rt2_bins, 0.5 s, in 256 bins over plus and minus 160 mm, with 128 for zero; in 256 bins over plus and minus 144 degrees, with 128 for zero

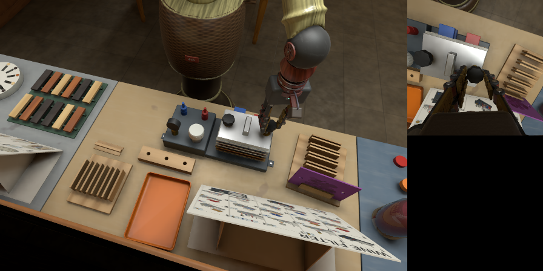R 552 339 179, -1 0 -100, -27 96 0, 36. Base. Camera 983 227 785, -49 -10 -87, -23 97 2

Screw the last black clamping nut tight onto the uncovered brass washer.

0 127 126 124 128 128 128 255 128 128 128
